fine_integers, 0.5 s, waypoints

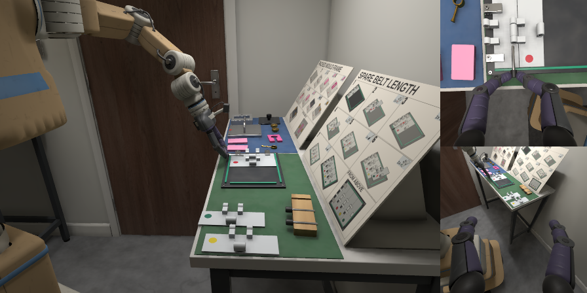R 313 -99 243, 27 85 -46, 96 -29 4, 126, tips 0 -74 146, 0 74 147. L 283 565 30, 42 14 -90, 32 -95 0, 6, tips 0 12 145, 0 -11 146. Camera 623 -168 347, -41 85 -34, 91 42 -6
31311,-9870,24251,-18054,-13703,-11369,12610,0,-7437,14613,0,7362,14675,28303,56514,2974,-29523,-4875,-6870,637,0,1236,14539,0,-1061,14610

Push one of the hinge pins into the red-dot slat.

31317,-9878,24229,-18060,-13695,-11365,12610,0,-7437,14613,0,7361,14675,28892,56433,2811,-29375,-4829,-7078,0,0,176,14066,0,422,13951
